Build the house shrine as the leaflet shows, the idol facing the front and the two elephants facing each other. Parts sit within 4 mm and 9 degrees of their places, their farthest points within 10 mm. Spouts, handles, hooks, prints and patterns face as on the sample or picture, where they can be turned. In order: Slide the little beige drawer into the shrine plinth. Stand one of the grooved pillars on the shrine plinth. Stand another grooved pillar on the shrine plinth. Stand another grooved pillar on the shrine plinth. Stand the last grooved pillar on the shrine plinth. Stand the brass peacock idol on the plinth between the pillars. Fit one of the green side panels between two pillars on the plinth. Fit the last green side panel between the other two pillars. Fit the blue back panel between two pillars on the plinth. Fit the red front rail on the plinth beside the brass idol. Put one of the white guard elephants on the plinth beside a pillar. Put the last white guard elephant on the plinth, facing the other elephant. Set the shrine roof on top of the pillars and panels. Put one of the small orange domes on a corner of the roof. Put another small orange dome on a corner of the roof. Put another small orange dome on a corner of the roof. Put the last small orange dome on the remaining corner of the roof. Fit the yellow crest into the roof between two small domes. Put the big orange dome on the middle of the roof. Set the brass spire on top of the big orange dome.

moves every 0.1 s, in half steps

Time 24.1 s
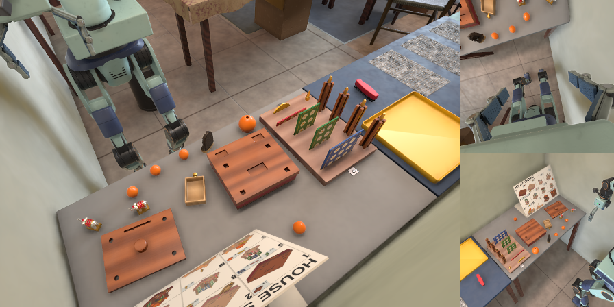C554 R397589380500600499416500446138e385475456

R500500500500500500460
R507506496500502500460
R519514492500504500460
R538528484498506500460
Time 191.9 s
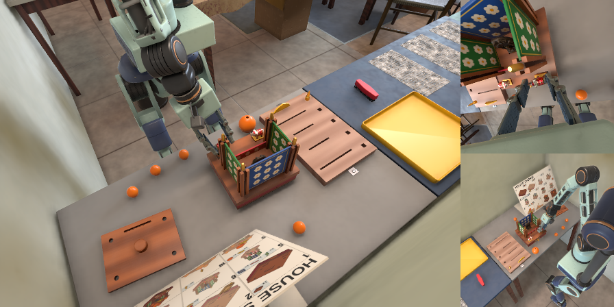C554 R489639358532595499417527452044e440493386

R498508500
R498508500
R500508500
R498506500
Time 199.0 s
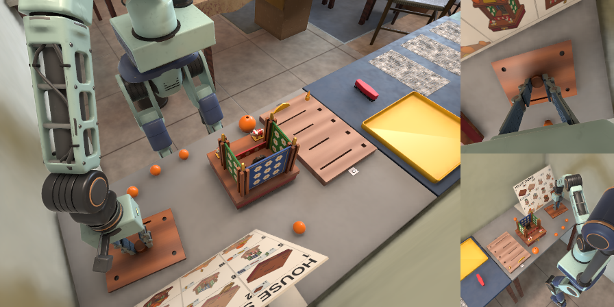C554 R439656294500600500408500461029e444527360

R500466500
R500438500
R500418500
R500402500
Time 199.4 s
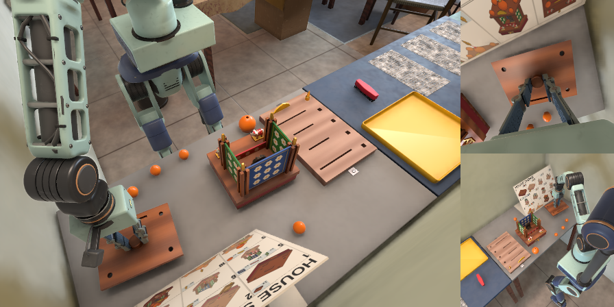C554 R439644294500600499408500461029e444519364

R500398500500500500500
R502396500
R502398502
R512398508
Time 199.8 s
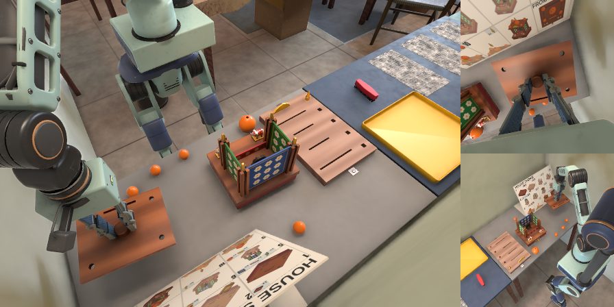C554 R439625294500600499408500461029e444508371

R526406517
R547424531500498500500
R564446544
R576470554502496500500
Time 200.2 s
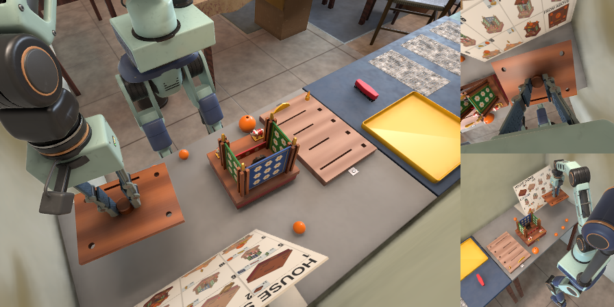C554 R448605301500600499408499460029e448498381

R583486556
R585496558502496500500
R585496558
R583494558500496500500
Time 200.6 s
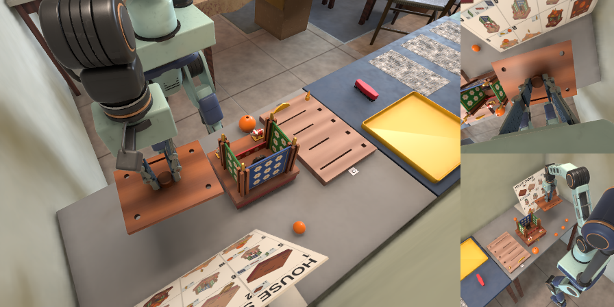C554 R465604311500600499409500458029e454492390

R586496560
R586496560502496500500
R585496558
R583496558502496498500
